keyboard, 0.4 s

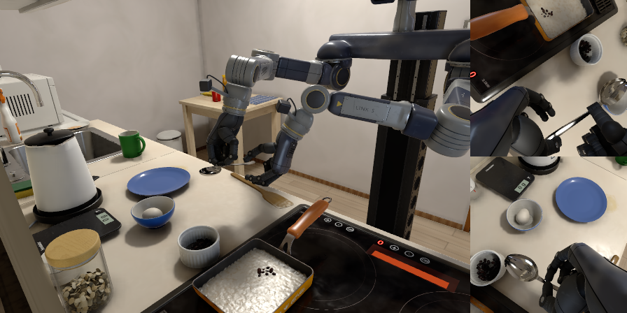R -39 311 688, 18 81 -56, -69 51 52, 0, tips 18 36 107, 20 50 107, 6 44 68, -10 41 61, -22 40 55. L 19 333 729, -81 43 40, -14 -80 58, 32, tips 15 -23 124, 24 -70 126, 6 -70 125, -10 -40 65, -22 -40 58. Camera 447, -2 38 93, 100 6 0

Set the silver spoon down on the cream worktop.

R> thumb 0 2 -1 index 0 -2 -1 middle 0 0 -1 ring 0 1 -1 little 1 1 -1 L> r3 w2 x1 little 1 1 1
